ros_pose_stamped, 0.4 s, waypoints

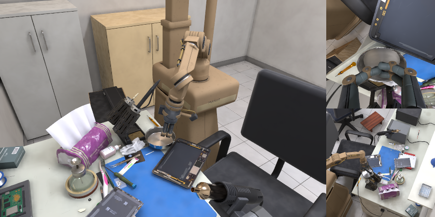R 325 -335 792, -13 -18 -98, 85 -53 -1, 0, tips 0 -6 108, 10 3 108, -10 3 109. Camera 892 -659 1337, -73 40 -55, 49 87 0
pose: {position: {x: 0.3253, y: -0.3350, z: 0.7918}, orientation: {x: 0.870, y: 0.481, z: -0.099, w: 0.049}}
gripper: {position: 0.0000}
thumb: {thumb_x: 0.0000, thumb_y: -0.0061, thumb_z: 0.1077}
index: {index_x: 0.0097, index_y: 0.0025, index_z: 0.1083}
middle: {middle_x: -0.0097, middle_y: 0.0025, middle_z: 0.1091}

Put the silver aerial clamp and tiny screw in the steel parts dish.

pose: {position: {x: 0.3186, y: -0.3475, z: 0.7781}, orientation: {x: 0.872, y: 0.471, z: -0.117, w: 0.072}}
thumb: {thumb_x: 0.0000, thumb_y: -0.0055, thumb_z: 0.1076}
index: {index_x: 0.0097, index_y: 0.0019, index_z: 0.1081}
middle: {middle_x: -0.0097, middle_y: 0.0016, middle_z: 0.1079}
